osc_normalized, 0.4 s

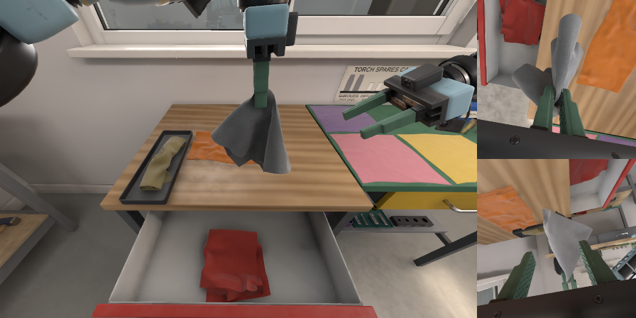R 534 -235 986, 1 83 -55, -100 1 0, 60. L 539 -39 1031, 0 -7 -100, 100 0 0, 9. Base. Head 0 42. Camera 247 0 1147, 74 0 -67, 0 -100 0

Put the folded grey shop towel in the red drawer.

[-0.006, 0.012, -0.007, 0.014, 0.000, 0.000, -0.08, 0.000, -0.001, 0.000, 0.019, 0.001, 0.111, 0.91, 0.000, 0.000, 0.000, 0.000, 0.000]
